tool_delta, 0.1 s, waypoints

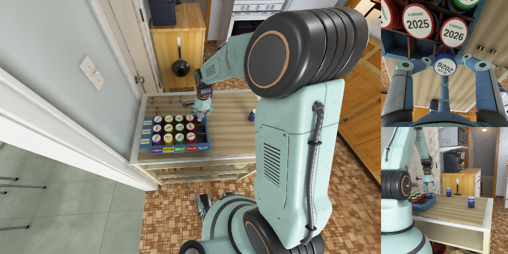R 57 572 433, 0 100 0, 20 0 98, 41, tips 0 -28 146, 26 16 146, -23 14 146. Base. Head -4 58. Camera 684, 0 85 53, 100 0 0

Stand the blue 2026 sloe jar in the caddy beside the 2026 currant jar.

R500500513500500499486t500522490i474482486m525486487 B500500500 E500499
